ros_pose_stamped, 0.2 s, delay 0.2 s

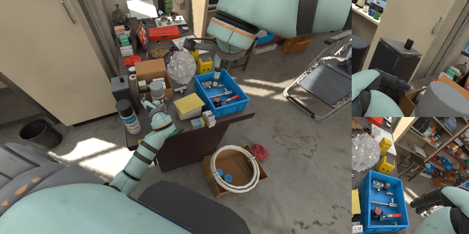R 462 65 391, 0 0 -100, 100 0 0, 81, tips 13 -10 103, 18 89 104, 3 90 105. L 475 322 173, 93 16 -33, 18 -98 3, 81, tips 13 10 103, 18 -89 104, 4 -89 105. Camera 92 32 671, 52 25 -82, 41 -91 -2
right_pose: {position: {x: 0.4622, y: 0.0645, z: 0.3912}, orientation: {x: 0.707, y: 0.707, z: 0.000, w: 0.001}}
right_gripper: {position: 0.0806}
right_thumb: {thumb_x: 0.0126, thumb_y: -0.0103, thumb_z: 0.1033}
right_index: {index_x: 0.0178, index_y: 0.0890, index_z: 0.1043}
right_middle: {middle_x: 0.0034, middle_y: 0.0896, middle_z: 0.1053}
left_pose: {position: {x: 0.4747, y: 0.3222, z: 0.1729}, orientation: {x: -0.810, y: -0.082, z: -0.579, w: 0.039}}
left_gripper: {position: 0.0806}
left_thumb: {thumb_x: 0.0129, thumb_y: 0.0105, thumb_z: 0.1031}
left_index: {index_x: 0.0179, index_y: -0.0893, index_z: 0.1042}
left_middle: {middle_x: 0.0036, middle_y: -0.0895, middle_z: 0.1052}

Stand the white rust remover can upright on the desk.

right_pose: {position: {x: 0.4627, y: 0.0641, z: 0.3909}, orientation: {x: 0.707, y: 0.707, z: 0.000, w: 0.001}}
left_pose: {position: {x: 0.4286, y: 0.2940, z: 0.2195}, orientation: {x: -0.808, y: -0.083, z: -0.581, w: 0.041}}
left_thumb: {thumb_x: 0.0131, thumb_y: 0.0106, thumb_z: 0.1031}
left_index: {index_x: 0.0178, index_y: -0.0897, index_z: 0.1043}
left_middle: {middle_x: 0.0036, middle_y: -0.0900, middle_z: 0.1052}
